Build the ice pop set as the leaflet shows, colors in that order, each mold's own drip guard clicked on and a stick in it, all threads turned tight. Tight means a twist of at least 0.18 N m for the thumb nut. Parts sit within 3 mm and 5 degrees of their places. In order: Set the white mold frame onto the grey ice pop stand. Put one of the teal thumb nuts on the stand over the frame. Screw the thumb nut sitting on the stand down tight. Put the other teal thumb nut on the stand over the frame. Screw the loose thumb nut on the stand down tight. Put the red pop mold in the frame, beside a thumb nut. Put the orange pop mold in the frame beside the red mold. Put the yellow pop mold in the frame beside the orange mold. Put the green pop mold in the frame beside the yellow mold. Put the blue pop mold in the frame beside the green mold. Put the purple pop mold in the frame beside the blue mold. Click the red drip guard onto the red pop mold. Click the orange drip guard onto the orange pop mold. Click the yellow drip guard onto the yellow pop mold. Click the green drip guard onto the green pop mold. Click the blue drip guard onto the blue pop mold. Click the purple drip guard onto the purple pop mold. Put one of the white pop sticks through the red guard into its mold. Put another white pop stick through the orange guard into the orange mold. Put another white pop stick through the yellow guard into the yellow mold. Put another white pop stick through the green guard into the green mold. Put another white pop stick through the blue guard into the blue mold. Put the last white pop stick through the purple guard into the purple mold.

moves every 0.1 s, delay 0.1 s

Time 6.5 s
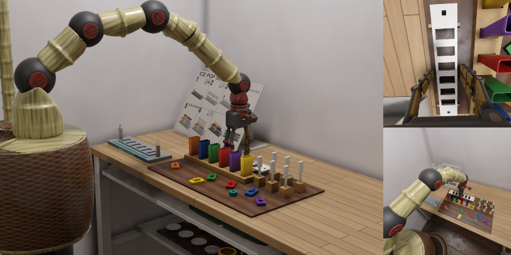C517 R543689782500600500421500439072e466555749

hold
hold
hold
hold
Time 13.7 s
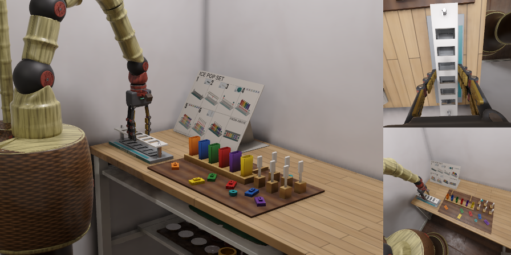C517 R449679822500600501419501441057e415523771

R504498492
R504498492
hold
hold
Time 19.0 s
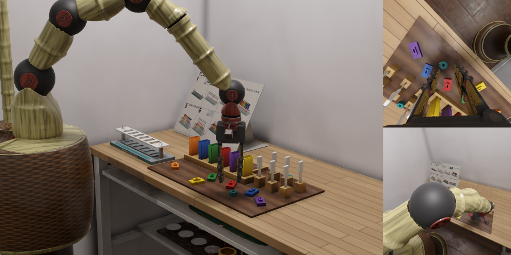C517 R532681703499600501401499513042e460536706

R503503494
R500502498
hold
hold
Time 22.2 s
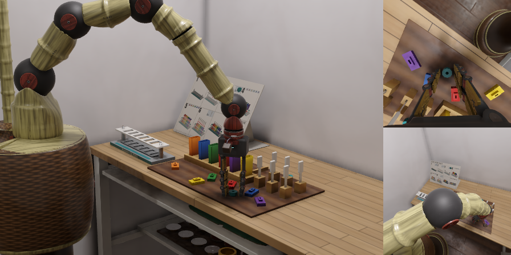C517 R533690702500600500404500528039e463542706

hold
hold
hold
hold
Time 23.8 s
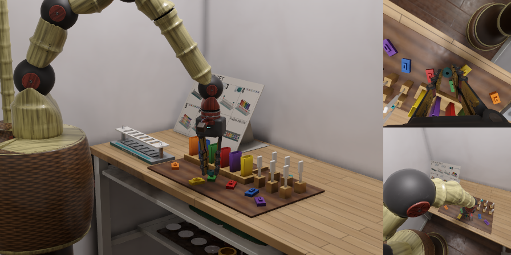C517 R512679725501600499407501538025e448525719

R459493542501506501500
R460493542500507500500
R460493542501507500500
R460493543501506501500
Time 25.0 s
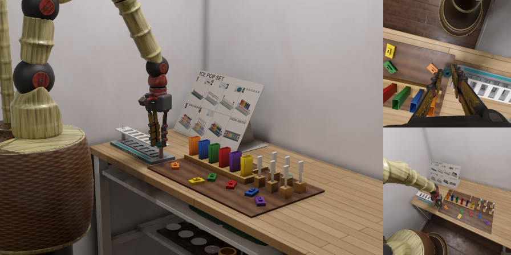C517 R467672780501600498421502561025e421514746

R469492548502506501500
R470492549501507501500
R471492550501507501500
R472493550501507501500
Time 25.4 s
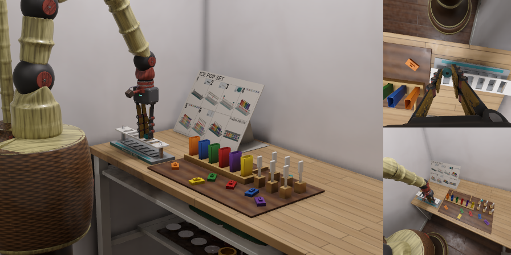C517 R455669799501600498427502568025e414514755

R472493550501506501500
R473492551501506501500
R473492551501506501500
R473492551501507501500
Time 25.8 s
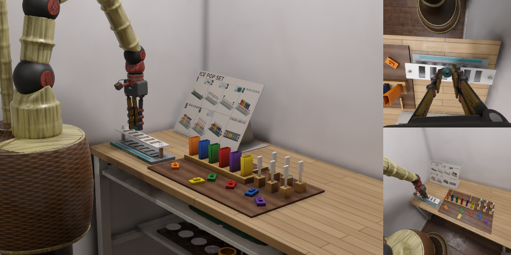C517 R444667820500600498433502575025e408516765

R473494549501506501500
R475496548502506500500
R477498544502505500500
R479502538
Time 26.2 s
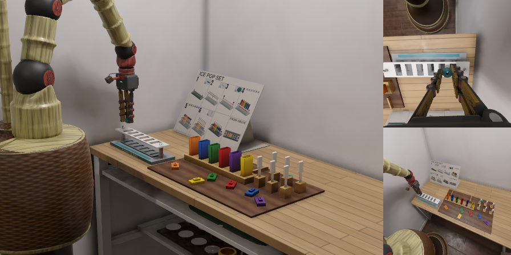C517 R434666840501600499440501580025e403520774

R484506530501501501500
R489509522
R494509511
R497507503
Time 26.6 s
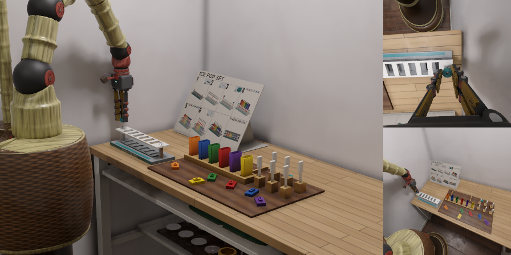C517 R429670849500600499441501581025e402524781

R499503500
hold
hold
hold
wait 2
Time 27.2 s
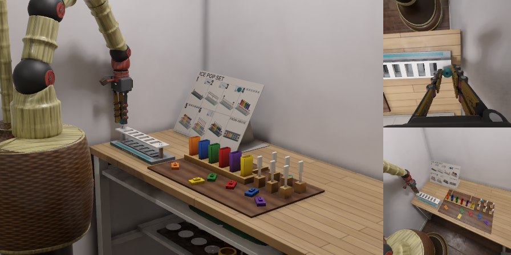C517 R429671850500600499441500580025e402525782

R501498497
hold
hold
hold
hold
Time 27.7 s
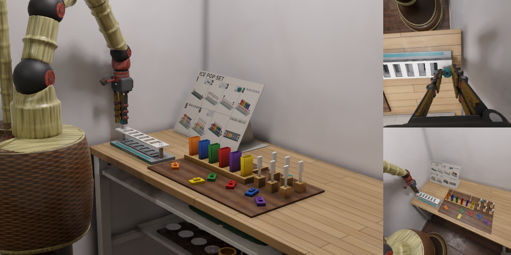C517 R429671849500600499441500580025e402525781

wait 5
R498499498500501499500
R497499497
R498501497
R500502498
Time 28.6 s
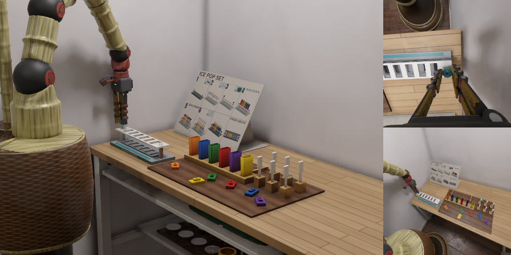C517 R428671849501600499441501581025e402525781

R501502499
R501501500
R501501499
R501501499
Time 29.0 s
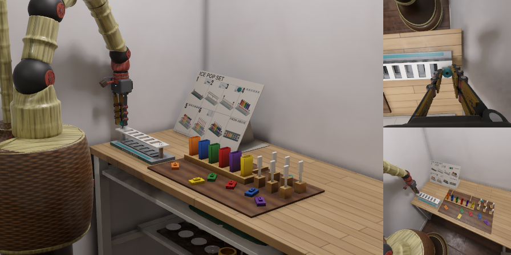C517 R429673849500600499441501581025e402526782

R500502499
R499503499
R499504498
R499502498
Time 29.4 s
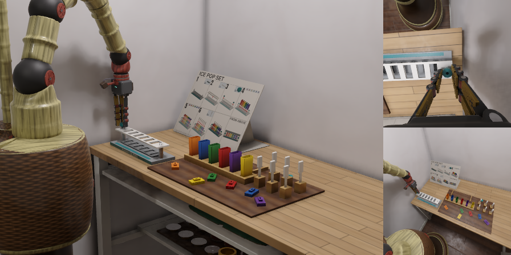C517 R429674849500600499441501581025e403527783

hold
R499501498
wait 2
R499500498500505500500
R499500498500515500500
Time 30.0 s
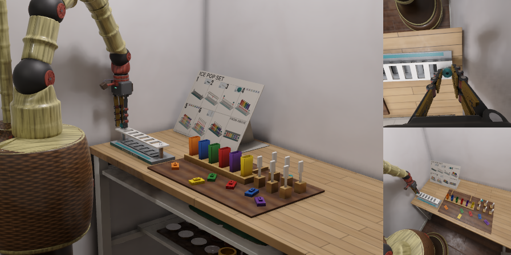C517 R429675849500600499442501581025e403527783

R499500498500523500500
R499500498500526500500
R500500498501521500500
R500500498501511500500
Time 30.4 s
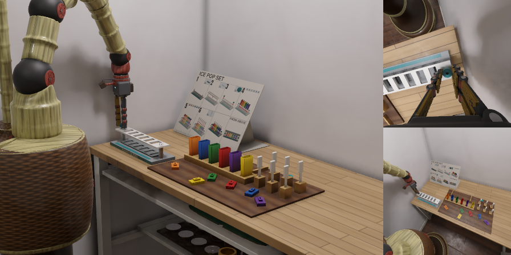C517 R429675849500600499469501595025e403527783

hold
hold
R500498499
hold
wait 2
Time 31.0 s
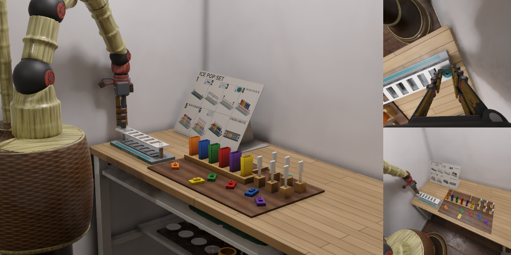C517 R429675849500600499474501597025e403527783

R499498499500500500500
hold
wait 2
R500498498501500500510
R500498498500500500509
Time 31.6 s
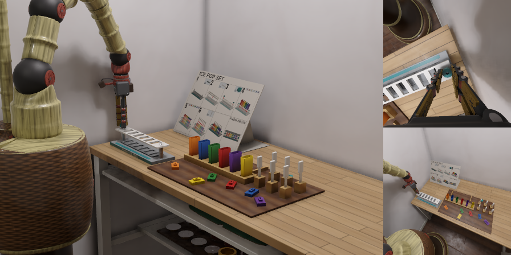C517 R429675849500600499474501597025e403527783

R500498499500500500500
hold
hold
hold
hold
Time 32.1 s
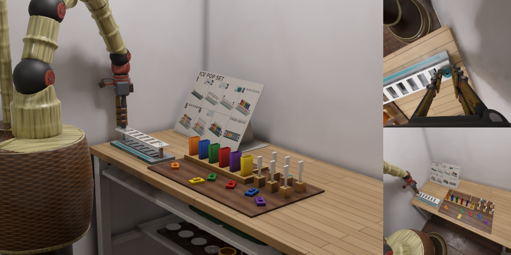C517 R429675849500600499474501597025e403527783

hold
R499498498
hold
hold
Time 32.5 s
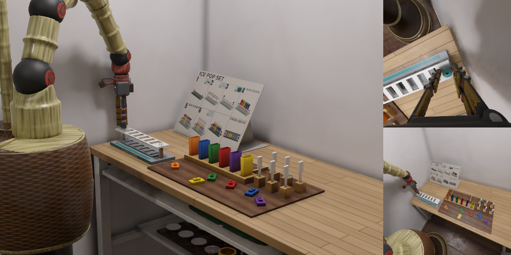C517 R429675849500600499474501597035e403527783

R500499499500494500500
R500500498500484500500
R500500498500470500500
R500499498500457500500
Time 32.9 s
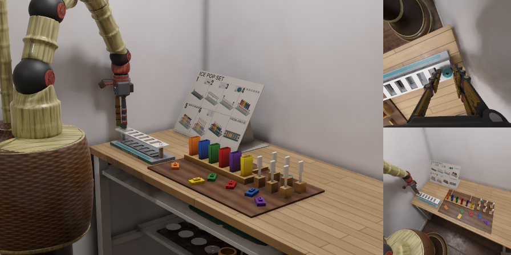C517 R429675849500600499460501592035e403527783

R500498499500449500500
R499498499500447500500
R499498499500446500500
R499498499500446500500
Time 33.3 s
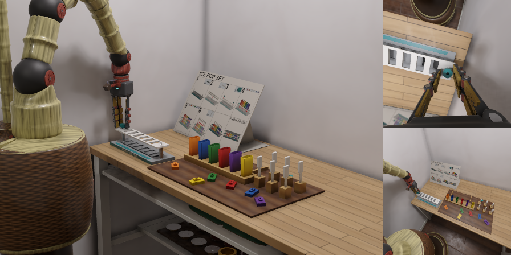C517 R429675849500600499410501544035e403527783

R500498498500447500500
R500498498500447500500
R500498499500447500500
R499498499500446500500
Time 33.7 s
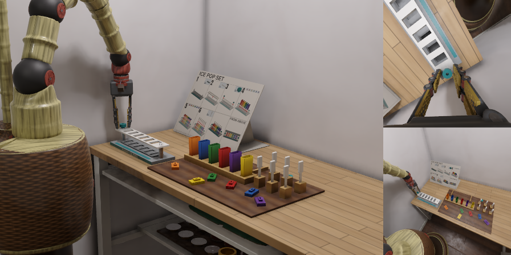C517 R429675849500600499405500470035e403527783

R499498499500446500500
R499498498500447499500
R500498499500447499500
R499498499500447500500
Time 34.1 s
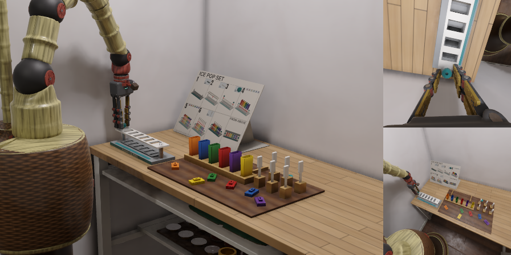C517 R429675849501600500451500413035e403527783

R500498499499446500500
R500498498500446500500
R499498499500447500500
R499498498500447500500
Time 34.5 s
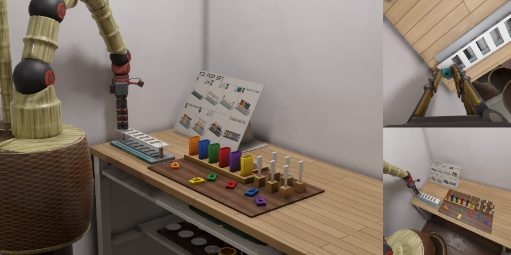C517 R429675849500600499524499403035e403527783

R499498499500453500500
R500498499500463500500
R500498499500477500500
hold
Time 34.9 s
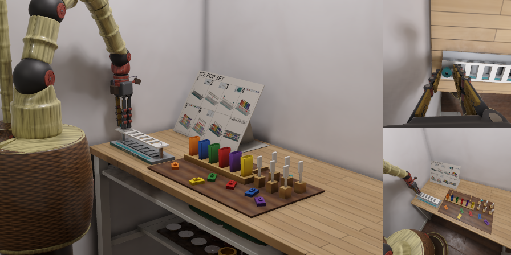C517 R429675849500600499575499434035e403527783

hold
R499498498500500500483
hold
hold
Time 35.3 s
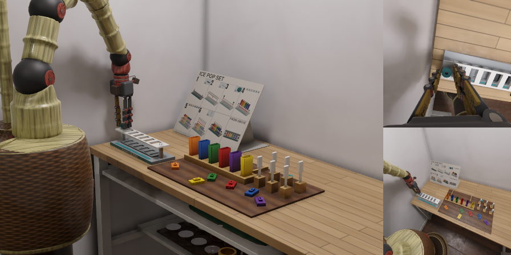C517 R429675849500600499578499437035e403527783

hold
hold
hold
R501498498
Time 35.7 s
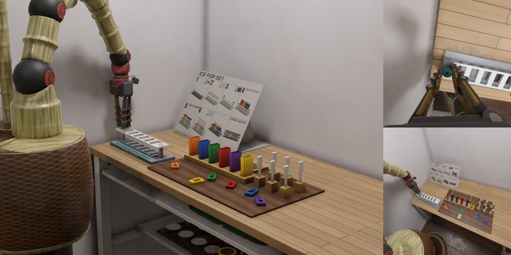C517 R429675849500600499578499437026e403527783

hold
hold
R501498498500507499500
R501498498500517499500
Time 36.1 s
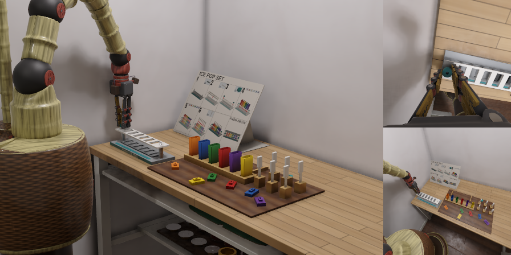C517 R429675849500600499576499435026e403527783

R501498498500531500500
R501498498500544500500
R501498498500551499500
R501498498500554499500
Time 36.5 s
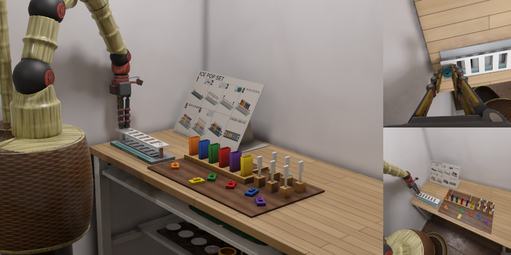C517 R429675849500600499531499405026e403527783

R501498497500554499500
R501498497500555499500
R501498497500554499500
R501498497500554500500
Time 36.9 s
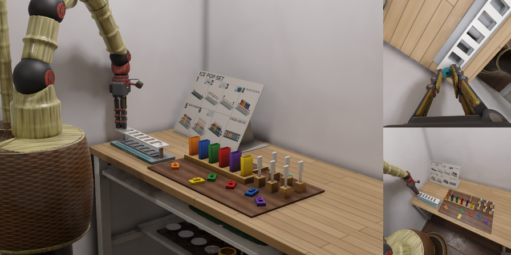C517 R429675850500600499458499409026e403528783

R501498496500554500500
R500498496500555499500
R500498496500555499500
R500498496500555499500
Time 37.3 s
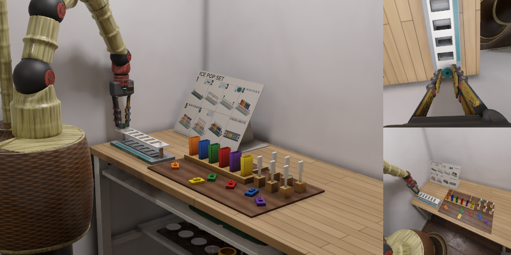C517 R429675850500600499407500463026e403528783

R500498496500554500500
R499498496500554499500
R499498497500554499500
R499498497500555500500
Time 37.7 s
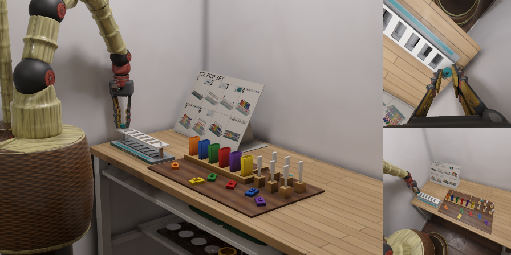C517 R429675849500600499407500537026e403528783

R499498497500555500500
R499498497500554500500
R499498498500547500500
R499498498500538500500
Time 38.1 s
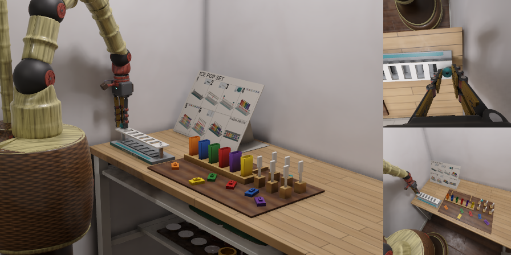C517 R429675849500600499455501589026e403528783

R499498498500524500500
R499498498500511500500
hold
hold
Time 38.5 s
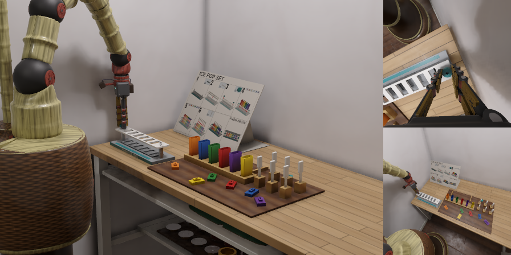C517 R429675849500600499475501597026e403528783

R499498498500500500510
R499498498500500500508
hold
hold
hold
